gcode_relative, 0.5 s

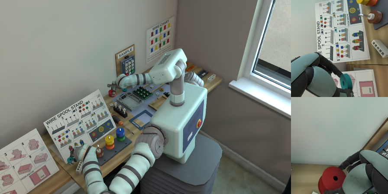R 594 -234 126, 25 20 -95, 65 -76 1, 30, tips 13 9 105, 13 68 106, 5 37 54. L 390 373 232, 46 39 -80, -64 76 0, 17, tips 12 -18 105, 13 -60 105, 6 -37 56. Base. Camera -379 940 1441, 39 -63 -67, -85 -52 0

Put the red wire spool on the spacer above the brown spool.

T1 G91 G1 X-105.0 Y41.7 Z10.5 A0.2 B0.1 C19.2 S15.4
T1 M100 (middle) 0.0 1.0 -1.6
T2 G91 G1 X-0.4 Y-0.2 Z0.2 A0.0 B0.0 C0.0 S2.5
